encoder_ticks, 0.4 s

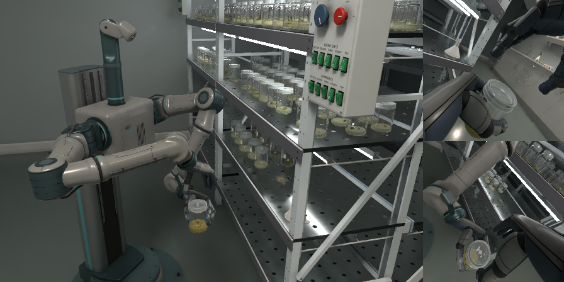R joints 94 61 92 122 85 68 145, 436 -63 166, 0 -1 -100, 26 96 -1, 83, tips 15 -2 122, 21 96 121, 4 97 123, -12 97 120, -28 96 102. L joints 111 0 30 127 -155 -101 -100, 446 -77 67, 41 -86 -30, -91 -42 -1, 50, tips 16 -12 123, 21 -78 123, 4 -77 123, -12 -80 120, -28 -80 107. Torso joints 501. Camera 940 -923 729, -43 83 -36, 88 47 0
3112,2744,3094,3437,3017,2821,3699,83,15,-2,122,21,96,121,4,97,123,-12,97,120,-28,96,102,3314,2045,2391,3491,286,899,914,50,16,-12,123,21,-78,123,4,-77,123,-12,-80,120,-28,-80,107,501

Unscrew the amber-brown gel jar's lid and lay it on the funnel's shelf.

3068,2750,3058,3442,2986,2759,3705,78,15,0,122,21,94,122,4,95,123,-12,94,120,-28,94,102,3314,2045,2391,3492,287,899,914,36,13,-50,110,20,-58,120,4,-64,119,-12,-71,119,-27,-76,107,502
